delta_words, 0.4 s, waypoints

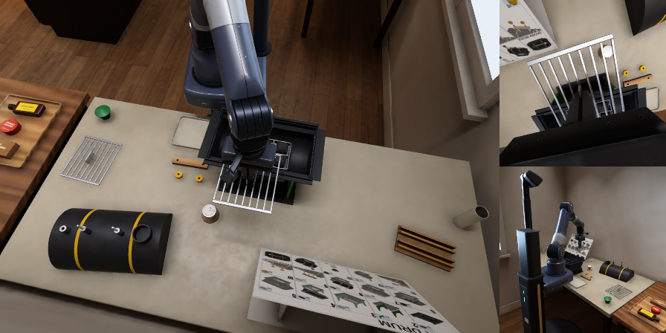R 7 630 313, 0 100 0, -98 0 20, 3. Base. Camera 1630, 1 88 47, 100 -1 0

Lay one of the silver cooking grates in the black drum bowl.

R right 65 up 12 away 74 tipaway 0 close 3 B500500500
